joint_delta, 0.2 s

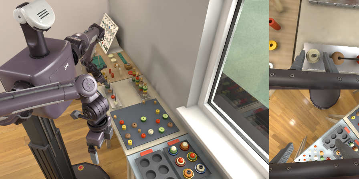R joints -25 137 43 125 -70 38 159, 389 -213 478, 0 0 -100, 0 100 0, 110. L joints -7 83 -110 78 49 -17 -50, 44 631 53, 39 31 -87, 62 -78 0, 45. Torso joints 931. Base. Camera 636 -639 1166, -21 73 -65, 96 27 0

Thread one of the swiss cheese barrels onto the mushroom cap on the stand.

L497554499562512507479494 B500500500
